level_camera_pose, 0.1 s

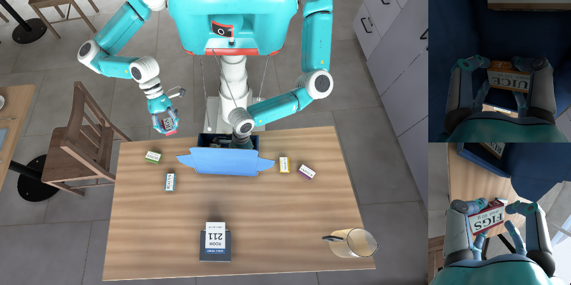R -225 731 403, 19 82 -54, -48 -40 -78, 44, tips 0 -35 123, 22 0 119, 0 22 120, -36 0 123. L 28 876 328, 0 97 -26, -64 20 75, 49, tips 0 33 122, 30 0 122, 0 -29 122, -35 0 122. Base. Camera 918, -8 90 42, 100 9 0
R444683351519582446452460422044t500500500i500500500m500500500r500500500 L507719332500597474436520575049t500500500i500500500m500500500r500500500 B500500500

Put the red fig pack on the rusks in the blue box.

R444683351519582446452460422030t500511497r515499496 L507724332499596474436520575034t500489496i494504498m496506498r516504494
